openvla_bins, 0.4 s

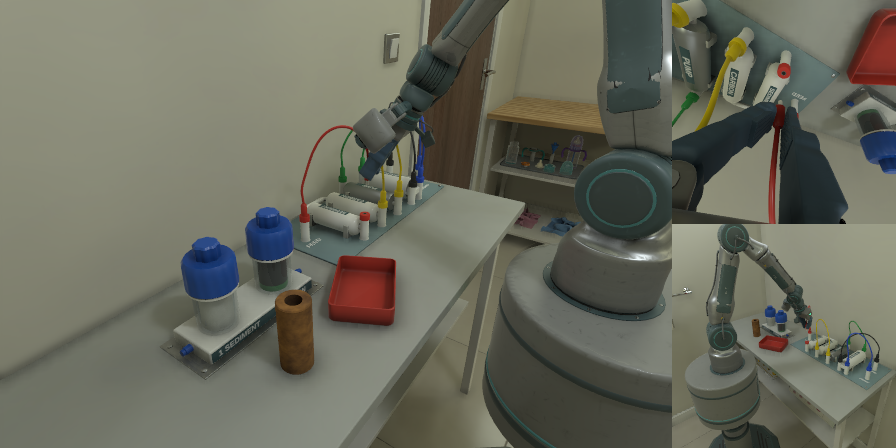R 72 -116 933, -45 72 53, -40 37 -84, 12. Base. Camera 508, 0 -89 -46

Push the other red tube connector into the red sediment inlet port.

128 140 135 126 130 131 0 128 128 128
